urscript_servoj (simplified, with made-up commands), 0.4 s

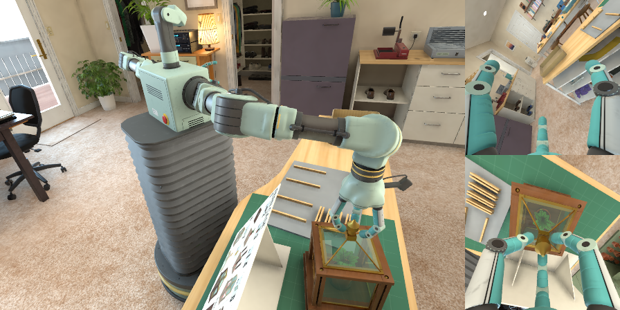R joints 63 120 -79 67 -104 100 -108, 49 -785 255, 0 0 -100, -91 -42 0, 34, tips 0 -25 147, 21 13 146, -22 12 147. L joints 44 98 -65 117 3 41 123, 420 325 334, 57 -81 -13, -79 -50 -36, 142, tips 0 82 147, 71 -41 147, -71 -41 147. Torso joints 334. Base. Camera -418 -973 740, 49 69 -52, 79 -61 -7
right: servoj([1.0960, 2.0977, -1.3811, 1.1761, -1.8067, 1.7494, -1.8863])
right: rq_move(194)
right: set_thumb([0.000, -0.025, 0.147])
right: set_index([0.021, 0.013, 0.146])
right: set_middle([-0.022, 0.012, 0.147])
left: servoj([0.7749, 1.7177, -1.1322, 2.0460, 0.0447, 0.7140, 2.1425])
left: rq_move(0)
left: set_thumb([0.000, 0.082, 0.147])
left: set_index([0.071, -0.041, 0.147])
left: set_middle([-0.071, -0.041, 0.147])
set_torso([0.334])
set_base([0.000, 0.000, 0.0000])

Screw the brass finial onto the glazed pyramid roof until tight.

right: servoj([1.0915, 2.0970, -1.3789, 1.1732, -1.8051, 1.7511, -1.9051])
right: rq_move(205)
right: set_thumb([0.000, -0.019, 0.147])
right: set_index([0.018, 0.011, 0.147])
right: set_middle([-0.016, 0.009, 0.147])
set_base([0.000, 0.000, 0.0001])
